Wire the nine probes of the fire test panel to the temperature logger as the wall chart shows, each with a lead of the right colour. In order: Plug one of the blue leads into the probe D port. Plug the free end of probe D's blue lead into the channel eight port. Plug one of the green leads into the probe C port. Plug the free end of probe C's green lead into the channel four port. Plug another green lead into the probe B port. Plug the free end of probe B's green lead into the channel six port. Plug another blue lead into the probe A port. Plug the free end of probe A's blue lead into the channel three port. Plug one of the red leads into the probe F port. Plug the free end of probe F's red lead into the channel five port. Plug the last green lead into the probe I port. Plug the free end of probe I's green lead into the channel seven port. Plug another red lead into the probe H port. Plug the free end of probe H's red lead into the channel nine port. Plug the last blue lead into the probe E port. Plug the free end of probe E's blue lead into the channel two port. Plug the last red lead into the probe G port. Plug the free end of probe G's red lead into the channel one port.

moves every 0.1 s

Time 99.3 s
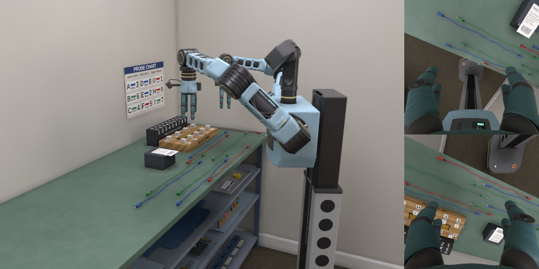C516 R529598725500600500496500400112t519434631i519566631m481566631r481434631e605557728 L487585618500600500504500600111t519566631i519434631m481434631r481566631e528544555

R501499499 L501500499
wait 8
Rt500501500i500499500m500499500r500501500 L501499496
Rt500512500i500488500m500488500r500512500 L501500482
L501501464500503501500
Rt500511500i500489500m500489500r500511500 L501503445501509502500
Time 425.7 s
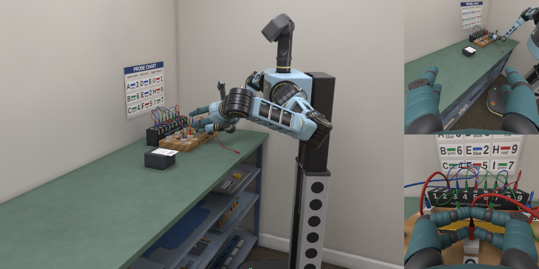C516 R487644789407505535535499594000t519494608i519505607m481510607r481490608e578578783 L508572542470540586594500533111t519566631i519434631m481434631r481566631e587578530

R500511501
R500510501500500500500
R500505501
R500503501
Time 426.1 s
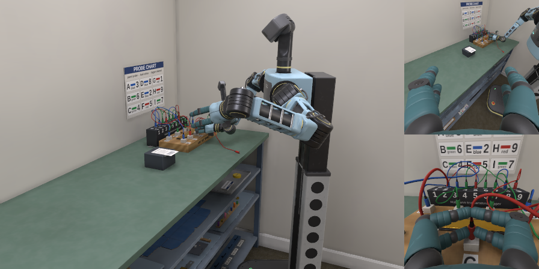C516 R487645788407505535535499594000t519494608i519505607m481510608r481490608e577579783 L509572542470540586594500533111t519566631i519434631m481434631r481566631e587578530

R500501501
R500499501
R500498501
hold
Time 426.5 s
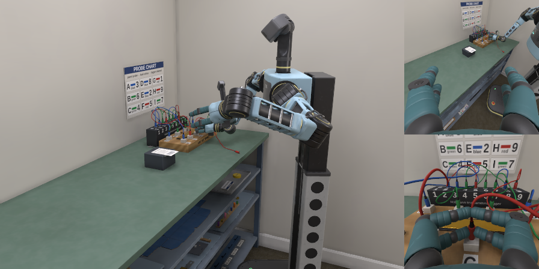C516 R487645789407506535535499594000t519494608i519505607m481510608r481490608e578578783 L508572542470540586594500533111t519566631i519434631m481434631r481566631e587578530

hold
hold
Rt500508494i500489490m500487490r500513490
Rt500500497i500498496m500495495r500505495
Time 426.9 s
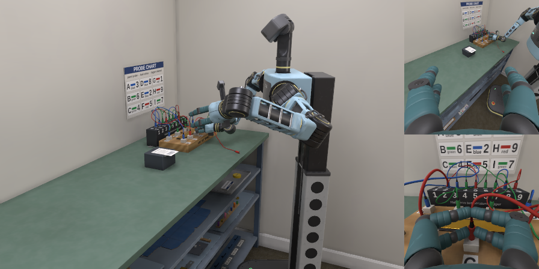C516 R487645789407505535535499594000t519494608i519505607m481510608r481490608e578578783 L508572542470541586594500533111t519566631i519434631m481434631r481566631e587578530

Rt500491500i500509500m500504500r500495500
Rt500488501i500513502m500508501r500492501
Rt500488502i500514503m500509502r500492502
R501500500t500493501r500493502
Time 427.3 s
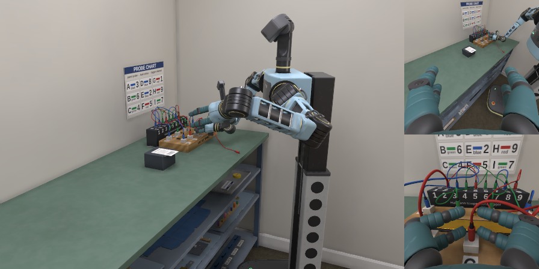C516 R487645789407505535535499594019t519482609i519517609m481517608r481483609e578578783 L508572542470541586594500533111t519566631i519434631m481434631r481566631e587578530

Rt500498501i500504501m500503501r500497501
hold
R504499499t500501500i500499500m500499500r500501500
R510496497
R516490495
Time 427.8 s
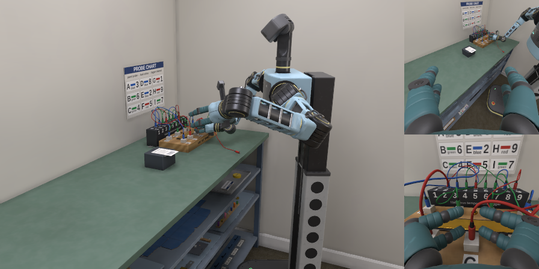C516 R488645788407505535535499594022t519481609i519519609m481519609r481481609e578577783 L508572542470541586594500533111t519566631i519434631m481434631r481566631e587578530

R520485493
R523476491
R526464490
R530453488e529459499
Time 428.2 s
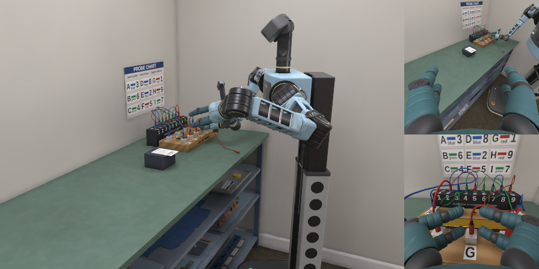C516 R495638786407506536536499593021t519482609i519519609m481518609r481482609e583570784 L508572542470541586594500533111t519566631i519434631m481434631r481566631e587578530

R533446488e535452495
R533447488e537452491
R531451489
R525460490
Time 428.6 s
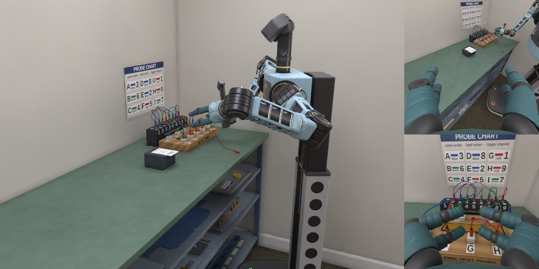C516 R506620782407506536536499593021t519482609i519519609m481518609r481482609e595553782 L508572542470540586594500533111t519566631i519434631m481434631r481566631e587578530

R517472493
R510483496
hold
hold
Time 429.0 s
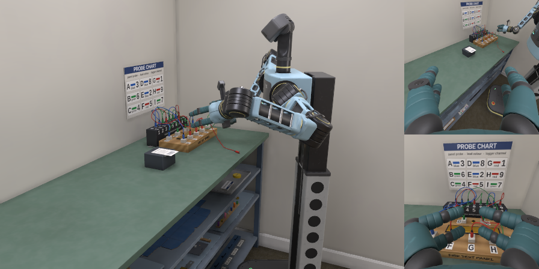C516 R511613780407506535535499594021t519482609i519519609m481518609r481482609e600546779 L508572542470540586594500533111t519566631i519434631m481434631r481566631e587578530

hold
hold
B501503500
B505512500
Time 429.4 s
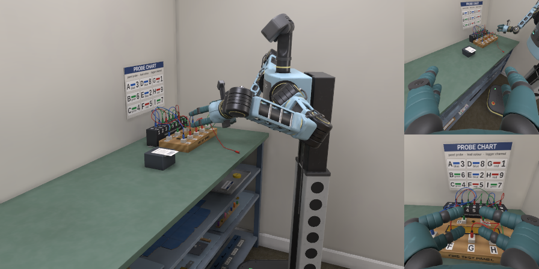C516 R510613779407505535535499594021t519482609i519519609m481518609r481482609e600546779 L508571542470541586594501533111t519566631i519434631m481434631r481566631e587578529

B511525500
B517537500
B522547501
B525554501
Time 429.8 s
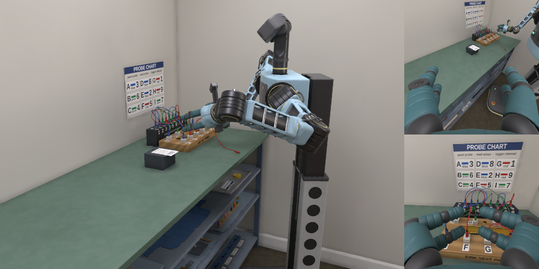C516 R503612763406505535535499594021t519482609i519519609m481518609r481482609e593546765 L501572525469541586594501533111t519566631i519434631m481434631r481566631e580578516

B526557501
B526556500
B524553500
B521546500
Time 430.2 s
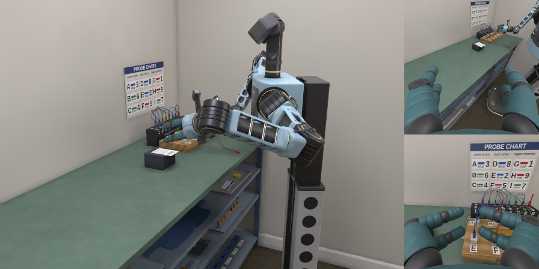C516 R491612739407505535535499594021t519482609i519519609m481518609r481482609e582546741 L489572501470540586594500533111t519566631i519434631m481434631r481566631e569578492

B516536500
B511524500
B505511500
hold
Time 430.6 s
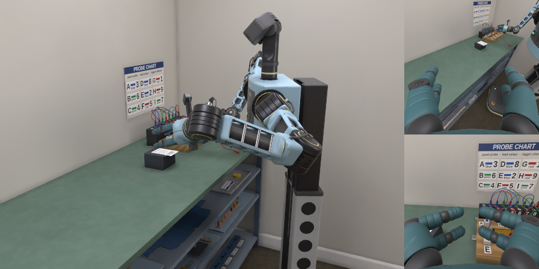C516 R487612730407505535535499594021t519482609i519519609m481518609r481482609e577546730 L485572493470540586594500533111t519566631i519434631m481434631r481566631e564578481

hold
hold
hold
hold
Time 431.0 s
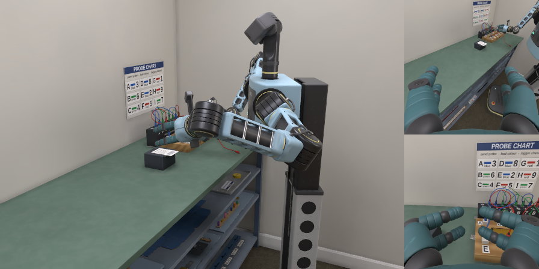C516 R488613731407505535535499594021t519482609i519519609m481518609r481482609e577546731 L486572494470541586594500533111t519566631i519434631m481434631r481566631e564578481

hold
hold
hold
hold
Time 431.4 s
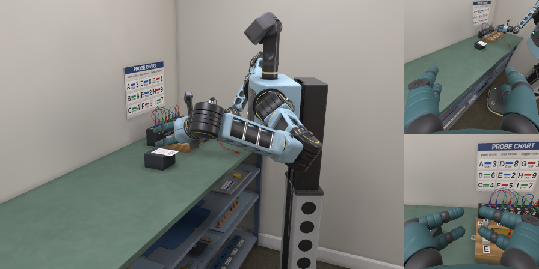C516 R488613731407505535535499594021t519482609i519519609m481518609r481482609e577546731 L486572494470541586594500533111t519566631i519434631m481434631r481566631e564578481

R499500500499500501500
R496500497495500502500
R490501494488500505500e491505504
R484502490480501508500e485509506
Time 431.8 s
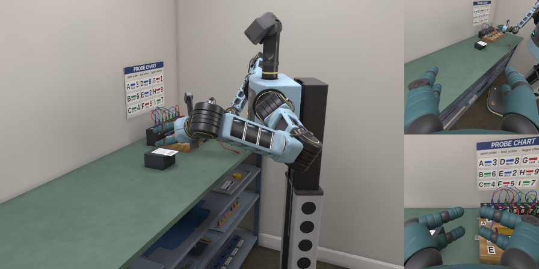C516 R485613730406505535535508593021t519482609i519519609m481518609r481482609e576547731 L486572494470540586594500533111t519566631i519434631m481434631r481566631e564578481

R477503486471501511500e478512508
R471504481462502514500e476517509
R467506477454503517500e472522510
R466508472445506519500e471530509
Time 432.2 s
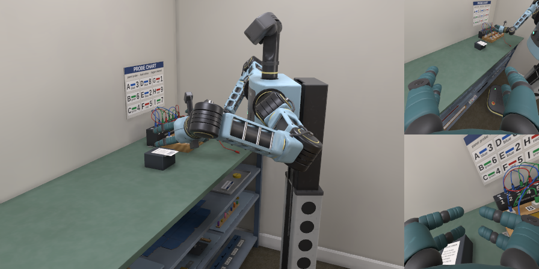C516 R475614723407505535532553578021t519482609i519519609m481518609r481482609e568552734 L486572494470541586594500533111t519566631i519434631m481434631r481566631e564578481

R466511469436508522500e469538507
R468513468428512524500e471544505 Le500500500
R472515469420517526500
R477518472414523527500
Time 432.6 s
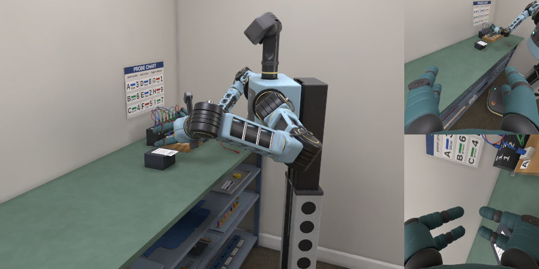C516 R465619713410513542517599505021t519482609i519519609m481518609r481482609e558567736 L486572494470541586594500533111t519566631i519434631m481434631r481566631e564578481

R484521477409530528500e488559493
R492525484406538530500e497562489
R504530495405547530500e510564484
R514532505406557530500e519561480
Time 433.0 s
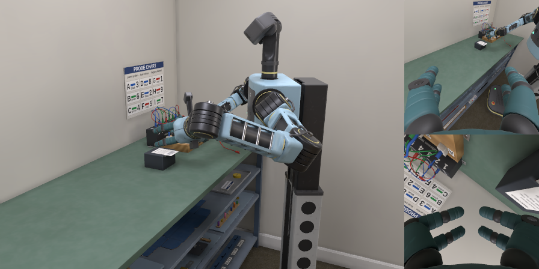C516 R462629708424539552467546418021t519482609i519519609m481518609r481482609e555587733 L486572494470541586594500533111t519566631i519434631m481434631r481566631e564578481

R526536514409566529500e528558475
R538539521414575528500e537553471
R550541528421583525500e545546468
R563541532429589522500e550538464
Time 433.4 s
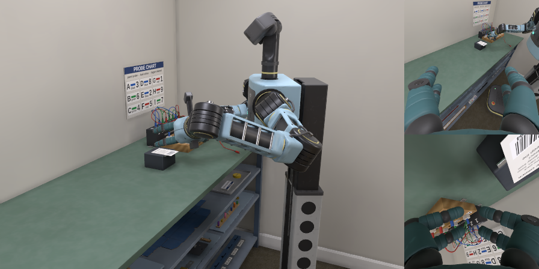C516 R475643714454575547411460477021t519482609i519519609m481518609r481482609e567605724 L486572494470540586594500533111t519566631i519434631m481434631r481566631e564578481

R574539535438592518500e554529462
R583534535447593514500e556520460
R588528533456592510500e554511460
R591521530464589506500e552503461
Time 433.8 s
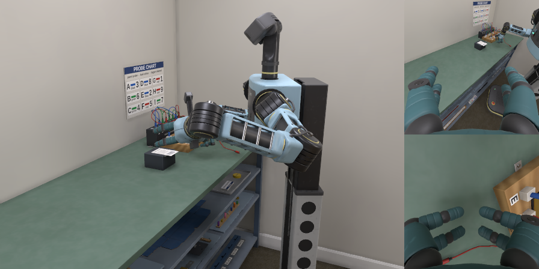C516 R503655725482595525457469585021t519482609i519519609m481518609r481482609e587614710 L486572494470540586594500533111t519566631i519434631m481434631r481566631e564578481

R591514526471584502500e548496463
R588506522477577500500e543492466
R581500518483569499500e538489469
R572496515488560498500e532487473
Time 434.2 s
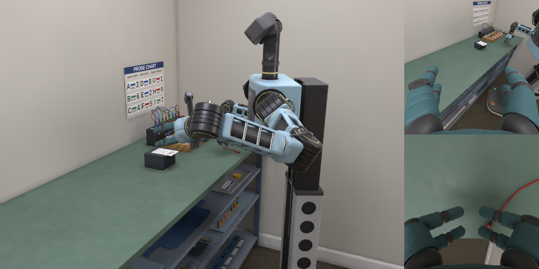C516 R533657732495600507542496591021t519482609i519519609m481518609r481482609e603612698 L486572494470540586594500533111t519566631i519434631m481434631r481566631e564578481

R561494511491550497500e525487477
R548493508494538497500e519488482
R534494506496527498500e513491488
R519496504498516498500
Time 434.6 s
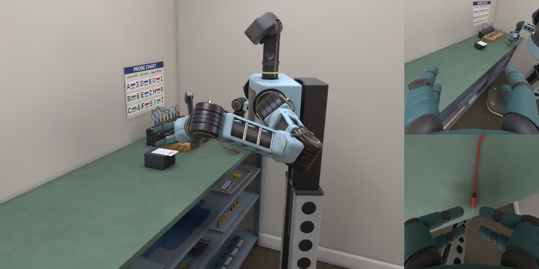C516 R549655735499600500577501564021t519482609i519519609m481518609r481482609e611608690 L486572494470540586594500533111t519566631i519434631m481434631r481566631e564578481

hold
R502500501
hold
hold
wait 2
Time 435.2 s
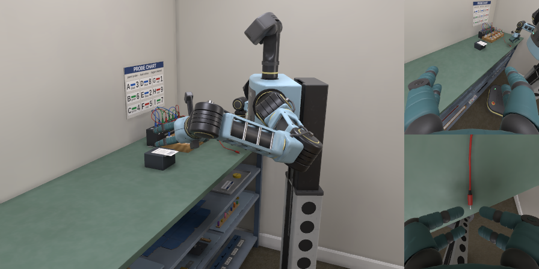C516 R551655735500600500579500561021t519482609i519519609m481518609r481482609e612607690 L486572494470540586594500533111t519566631i519434631m481434631r481566631e564578481

hold
hold
R499501500
hold
hold
R500500501
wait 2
R497506505t500505500i500495500m500495500r500505500
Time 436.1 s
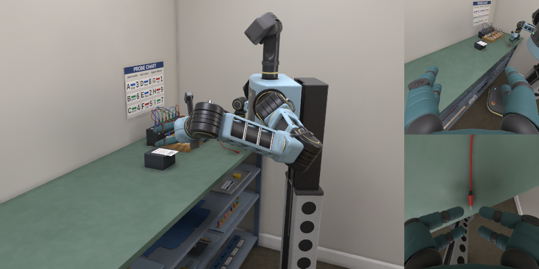C516 R550655735500600500579500561021t519482609i519519609m481518609r481482609e611607690 L486572494470540586594500533111t519566631i519434631m481434631r481566631e564578481

R493512509
R488521514t500505500i500495500m500495500r500505500
R486527517t500501499i500498499m500498499r500502499
R487529516t500504497i500494496m500494496r500506496
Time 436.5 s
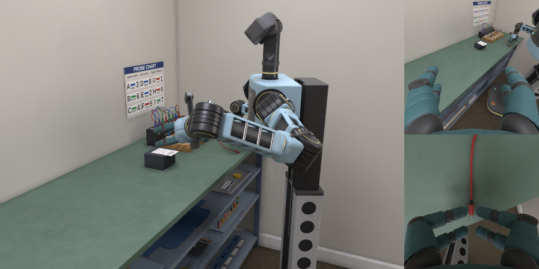C516 R547661739500600500579500561011t519487609i519514609m481513609r481486609e608609694 L486572494470540586594500533111t519566631i519434631m481434631r481566631e564578481

R491528511t500502499i500497499m500498499r500503499
R495523506501500501500t500504498i500494497m500495497r500506497
R498518503t500498502i500502502m500502502r500498502
R500514501t500499502i500502502m500501502r500498502
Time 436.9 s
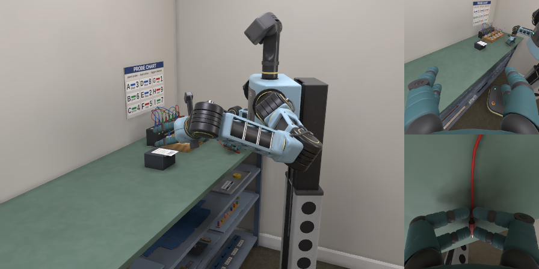C516 R544669741500600500579500561004t519490607i519509607m481510607r481491607e605612695 L486572494470541586594500533111t519566631i519434631m481434631r481566631e564578481

R501512500
R501509500i500501501
Rm500501501
hold
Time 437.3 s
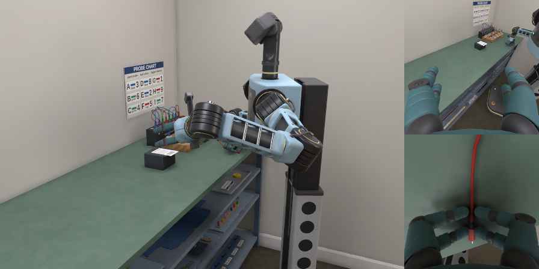C516 R545672741500600500579500561008t519488609i519512609m481512608r481488609e604612695 L486572493470540586594500533111t519566631i519434631m481434631r481566631e564578481

Rm500500501
Rr500500501
Ri500500501
Rt500505501i500495501m500501501r500499501
R500504501
R500505501
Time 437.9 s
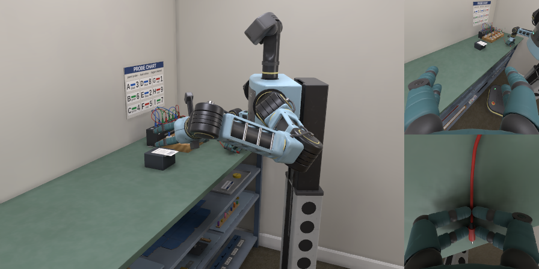C516 R544672741500600501579500561000t519492609i519508609m481513609r481488609e604612694 L486572493470540586594500533111t519566631i519434631m481434631r481566631e564578481

Rt500505500i500495500
Rt500505500
Rt500501500i500499500
R501505501t500504497i500493495m500493496r500507496
R501504501t500508493i500487490m500487491r500513491
R501499501t500510491i500483486m500483487r500517487
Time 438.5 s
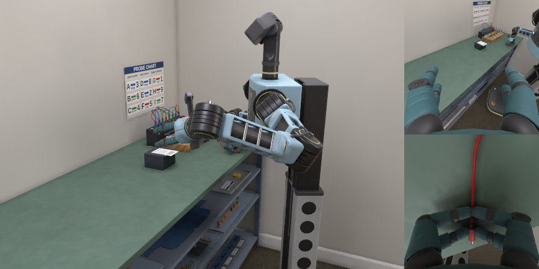C516 R544672741499600501579500561000t519494608i519507608m481511608r481489608e605612694 L486572493470540586594500533111t519566631i519434631m481434631r481566631e564578481

R500492501i500484487m500485488r500515488
R499485502e502494506
R495479503m500486489
R486475507501500501500
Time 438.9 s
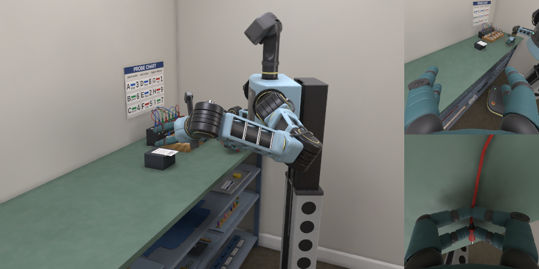C516 R544668742500600500579500561000t519495608i519506608m481510607r481490607e605611696 L486572494470540586594500533111t519566631i519434631m481434631r481566631e564578481

R472469513505499504500
R458464519510498508500
R449460522515496512500
R444457523518494515500
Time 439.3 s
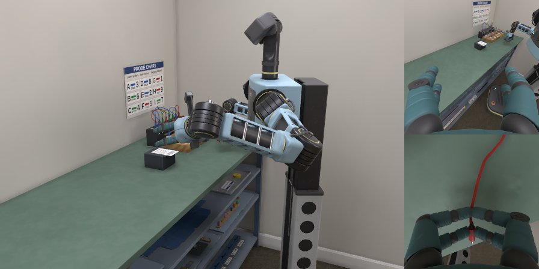C516 R532657747492599510578500563000t519495608i519506608m481510607r481490607e600612701 L486572494470541586594500533111t519566631i519434631m481434631r481566631e564578481

R442456522520493518500e484502515
R441455521521492519500e485502513
R441456520522492521500e485503510
R441456520523492522500e484505508
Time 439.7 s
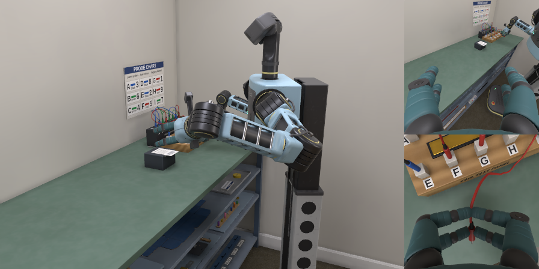C516 R512642755471591530572500569000t519495608i519506608m481510607r481490607e594612707 L486572494470540586594500533111t519566631i519434631m481434631r481566631e564578481

R441456519523492523500e483506507
R441456519522491524500e482506506
R440457518522491525500e480507506
R439458518521491525500e477508505
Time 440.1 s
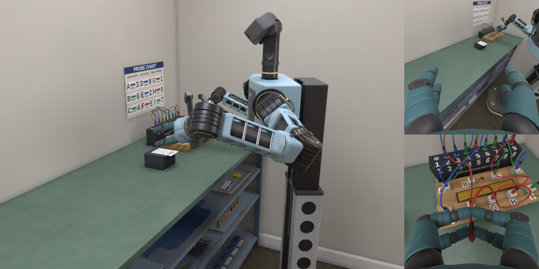C516 R490626761446570547565500576000t519495608i519506608m481510607r481490607e587614710 L486572494470541586594500533111t519566631i519434631m481434631r481566631e564578481

R438459518521492526500e473509505
R437461518520493526500e468508505
R436464518519493526500e463508506
R434467518518494525500e456509505
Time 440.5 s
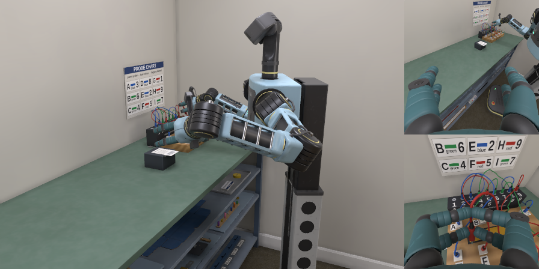C516 R468612767425540554558500581000t519495607i519506608m481510607r481490607e577616712 L486572494470541586594500533111t519566631i519434631m481434631r481566631e564578481

R432472517517495524500e447509502
R430480518515498521500e437510496
R428490517513500518500e427508488
R431507515509502512500e424505482
